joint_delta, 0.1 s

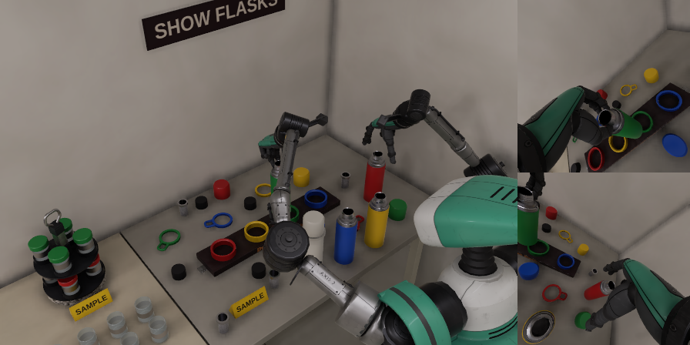R joints 104 28 -44 95 57 -115 46, 560 -120 274, 0 0 -100, 100 0 0, 96, tips 15 -12 123, 23 106 124, 6 106 125, -10 40 66, -21 39 60. L joints 127 31 -85 68 80 -84 37, 673 156 254, -1 0 -100, -100 0 1, 25, tips 15 -27 124, 25 -68 125, 6 -66 125, -10 -43 55, -22 -42 51. Torso joints 154. Base. Camera -357 756 1116, 71 -37 -60, -48 -88 -3

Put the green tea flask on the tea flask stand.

R500500500500500500501500t500500500i499500500m499500500r500500500l500500500 L490452498460488514510485t503473490i497515496m500512495r500501500l500500500
